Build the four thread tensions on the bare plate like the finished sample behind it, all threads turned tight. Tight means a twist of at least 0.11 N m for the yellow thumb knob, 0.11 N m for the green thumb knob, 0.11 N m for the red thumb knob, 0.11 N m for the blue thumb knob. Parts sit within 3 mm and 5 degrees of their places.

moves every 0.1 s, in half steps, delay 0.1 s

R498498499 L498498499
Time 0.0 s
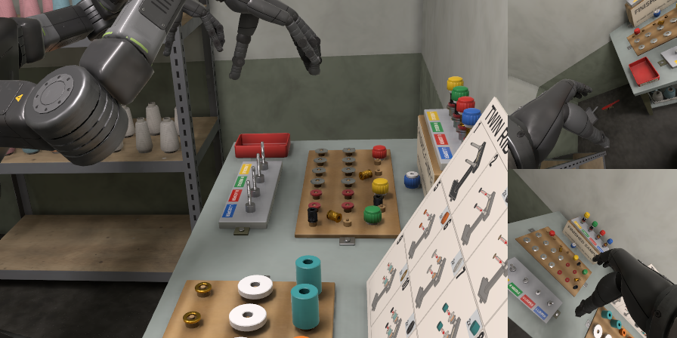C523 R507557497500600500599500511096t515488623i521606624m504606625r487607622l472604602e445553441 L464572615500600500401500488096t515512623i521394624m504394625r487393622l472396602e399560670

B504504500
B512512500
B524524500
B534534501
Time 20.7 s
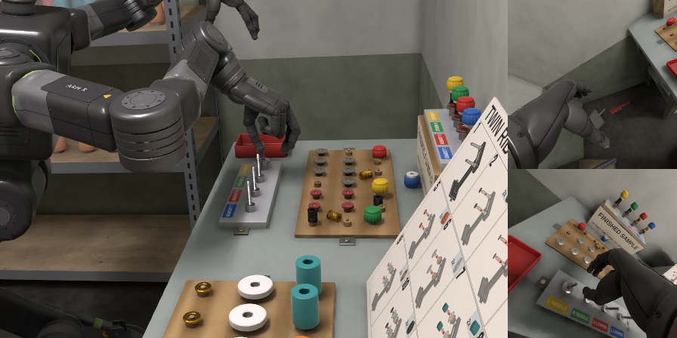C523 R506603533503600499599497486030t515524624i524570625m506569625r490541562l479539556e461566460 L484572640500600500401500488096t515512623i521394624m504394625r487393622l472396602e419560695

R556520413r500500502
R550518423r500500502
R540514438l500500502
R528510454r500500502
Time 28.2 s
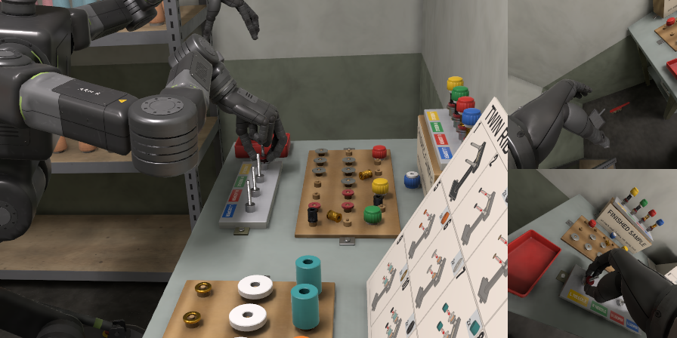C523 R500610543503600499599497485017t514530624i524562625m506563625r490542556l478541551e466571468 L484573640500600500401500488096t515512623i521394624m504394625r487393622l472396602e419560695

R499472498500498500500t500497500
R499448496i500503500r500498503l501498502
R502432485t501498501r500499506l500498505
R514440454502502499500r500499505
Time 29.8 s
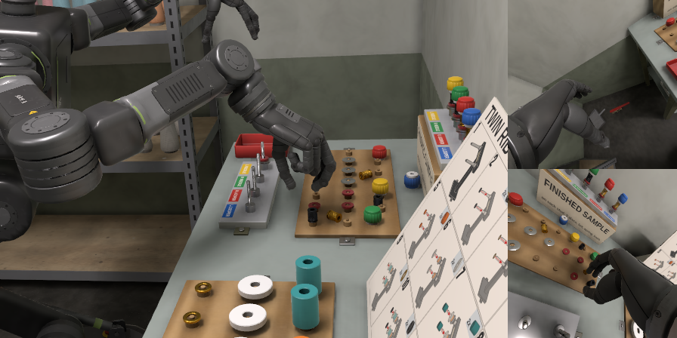C523 R517604490503600499598497478026t515526624i524567625m507567625r490540566l478539560e436565439 L484572640500600500401500488096t515512623i521394624m504394625r487393622l472396602e419560695

R506514477
R502508491499500498500
hold
hold
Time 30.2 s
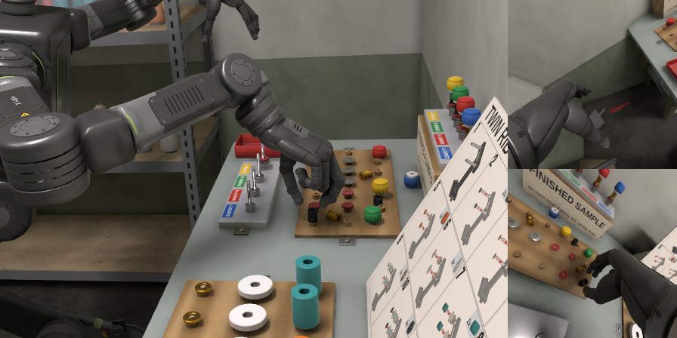C523 R519607484503600499597497477026t515526624i524567625m507567625r490540566l478539560e434565437 L484572640500600500401500488096t515512623i521394624m504394625r487393622l472396602e419560695

hold
hold
hold
R497496503
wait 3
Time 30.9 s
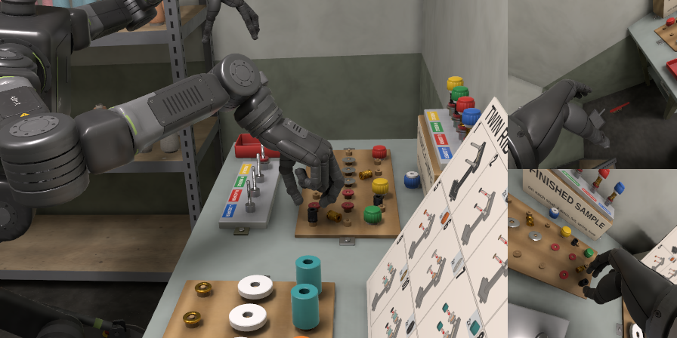C523 R518607485504600499597496477026t515526624i524567625m507567625r490540566l478539560e434565437 L484572640500600500401500488096t515512623i521394624m504394625r487393622l472396602e419560695

R498508501t500501500m500501500
R498518501t500505499i499498500m500499500r500500499
R498526501t500501500i499500500r500500501e498500499
R498526501
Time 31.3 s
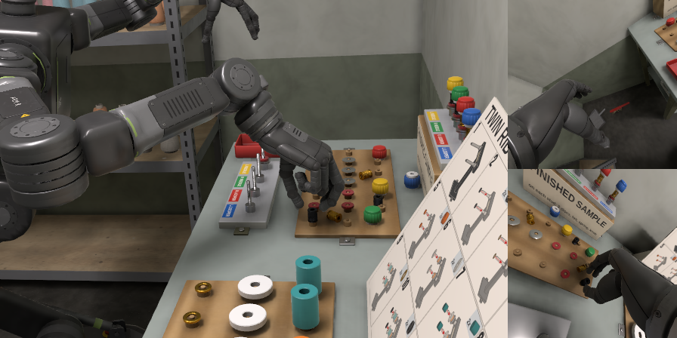C523 R518609485504600499597496477023t515529624i524566625m507567625r490540565l478539560e434566437 L484572640500600500401500488096t515512623i521394624m504394625r487393622l472396602e419560695

R498520501r500500501
R498512501
hold
R498500501
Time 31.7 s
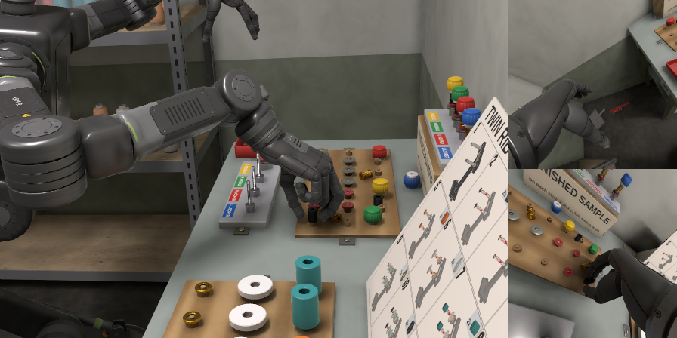C523 R519613485504600499597496477024t515528624i523567625m507566625r490540566l478539560e433566437 L484572640500600500401500488096t515512623i521394624m504394625r487393622l472396602e419560695

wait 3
Rt500505500i500496500m500496500
R498498501500498500500
Rt500505500i500496500
Rt500505500i500496500m500496500
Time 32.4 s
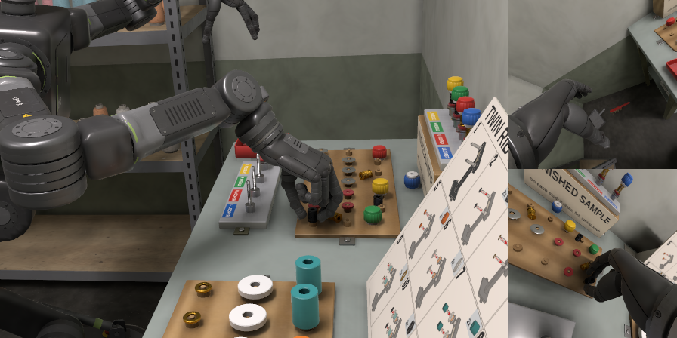C523 R518613485503600499597496478016t515532624i523563625m507563625r490540566l478539560e433566437 L484572640500600500401500488096t515512623i521394624m504394625r487393622l472396602e419560695

Rt500504500i500496500m500496500
Rt500504500i500496500
Rt500499500i500495500m500501500
R498496501t500501499i500499500m499500500
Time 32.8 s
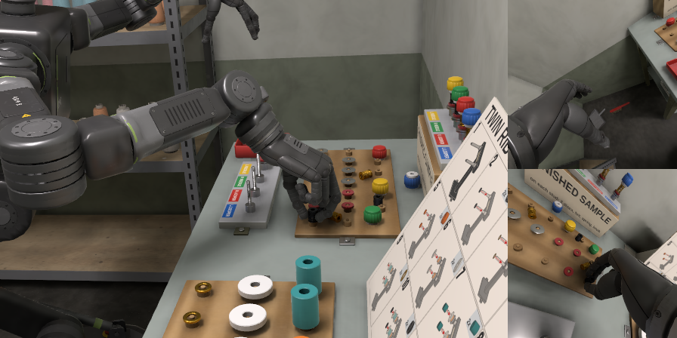C523 R518613485503600499598496478011t515534625i523560625m507560625r490540566l478539560e433566437 L484572640500600500401500488096t515512623i521394624m504394625r487393622l472396602e419560695

R497488503t500507498i500498499m500497499r500500499
R495478512500502500500t501513496i500498498m500495498r500500497l501500497
R488472537500500500500t501508498i500499499m500497499
R479472564t501507498i499498499m500496498r500500497
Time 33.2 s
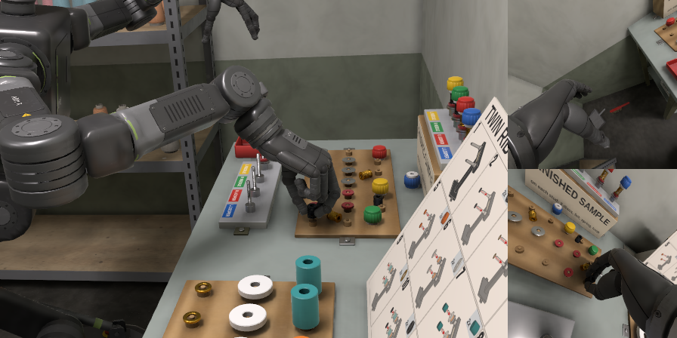C523 R518611486503600499597497477008t515536624i524558625m507560625r490540565l479539558e434566437 L484572640500600500401500488096t515512623i521394624m504394625r487393622l472396602e419560695

R470470590500496500500t500508498i499496499m499495498r500500497l501500498
R464466606500496500500t500509497m500494498r500500497l500500498
R461464616500494500500t500510497r500500497l500500498
R461464618500494500500t501511497i499495499m500494498r500500497l500500498
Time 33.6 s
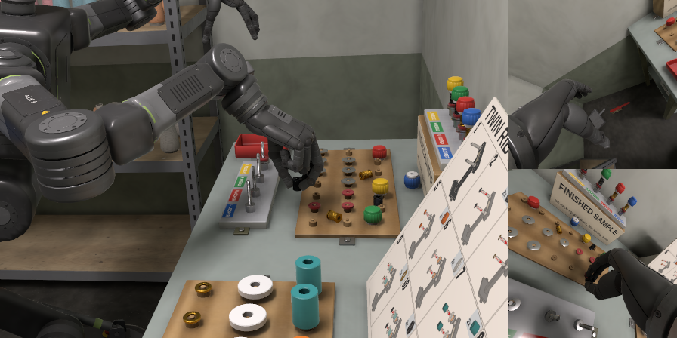C523 R512605503503600499598496480008t515537624i524558625m506560625r490540561l479539555e441566442 L484572640500600500401500488096t515512623i521394624m504394625r487393622l472396602e419560695

R461464616500494500500t501512496i499495498m499493497l500501498e574490562
R461466616500494500500t501513496i499494498m499492497r500501497l500501498
R462468611500494500500l500501498
R464474606l500501498
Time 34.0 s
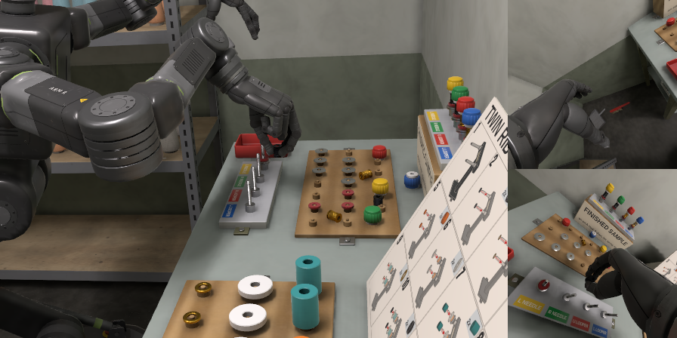C523 R505599526504600499599496484007t515537624i524558625m506559625r490540558l479540553e455565453 L484572640500600500401500488096t515512623i521394624m504394625r487393622l472396602e419559695

R469482588500496500500m500494497r499501499
R478494567e539486555
R486504537e522482531
R492508517r500501499l500501499e509484510
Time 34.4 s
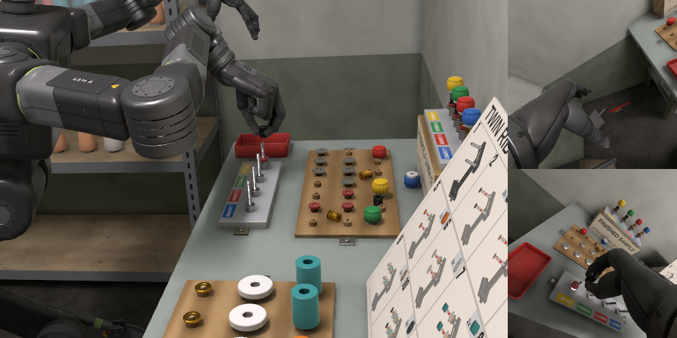C523 R500597542504600499599496486006t515537624i524558625m506559625r490541557l478541551e466563467 L484573640500600500401500488096t515512623i521394624m504394625r487393622l472396602e419559695

Re501494502
hold
hold
hold
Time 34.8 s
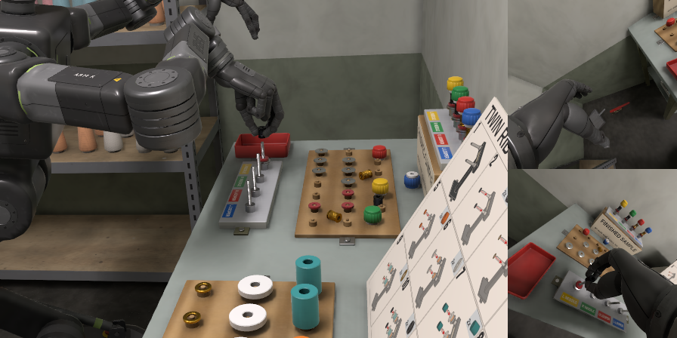C523 R500598543504600499599496486006t515537624i524558625m506559625r490542556l478542550e467561469 L484572640500600500401500488096t515512623i521394624m504394625r487393622l472396602e419559695

hold
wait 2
R499500496
hold
hold
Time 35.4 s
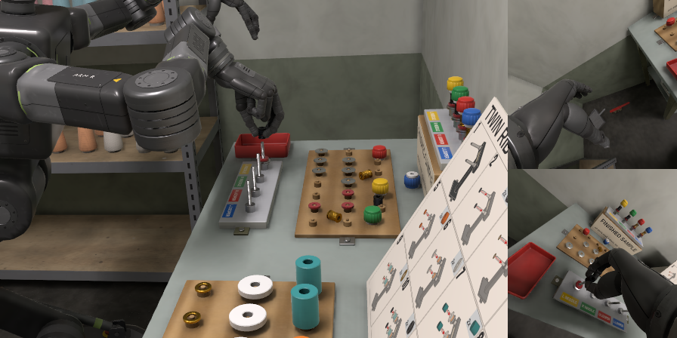C523 R500598543504600499599496486006t515537624i524558625m506559625r490542556l478542550e467561468 L484573640500600500401500488096t515512623i521394624m504394625r487393622l472396602e419559695

hold
R496500499
R496502501
R496506501
R496510501
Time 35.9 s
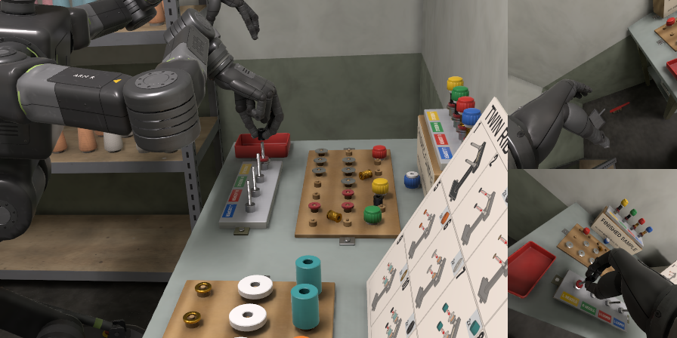C523 R499599543504600499599496486006t515537624i524558625m506559625r490542556l478542550e467562468 L484572640500600500401500488096t515512623i521394624m504394625r487393622l472396602e419559695

R496516499
R498524499
R498532499
R498536501
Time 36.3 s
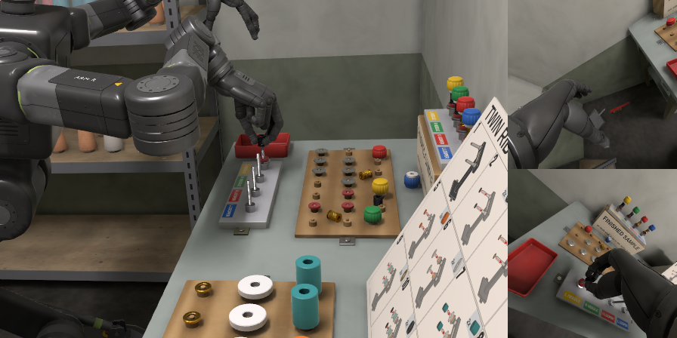C523 R499603543504600499599496486006t515537624i524558625m506559625r490542556l478542550e467563468 L484572640500600500401500488096t515512623i521394624m504394625r487393622l472396602e419559695

R498528499
R499514498
R499504498
hold
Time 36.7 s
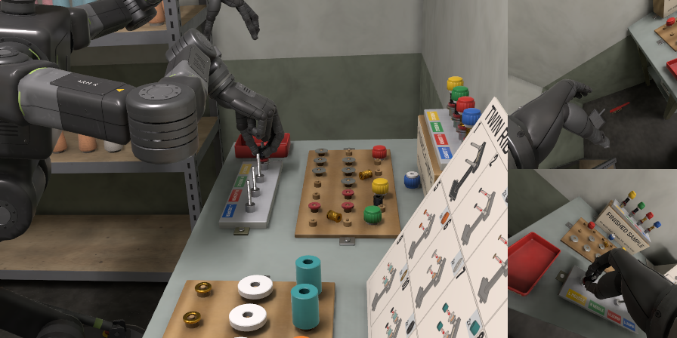C523 R499608543504600499599496486006t515537624i524558625m506559625r490542556l478542550e466566468 L484572640500600500401500488096t515512623i521394624m504394625r487393622l472396602e419559695

hold
hold
Rt501506498i499497499m500497499
R498498499500498500500t499500500i500499500m500499500
Rt500499500i500501500m500501500
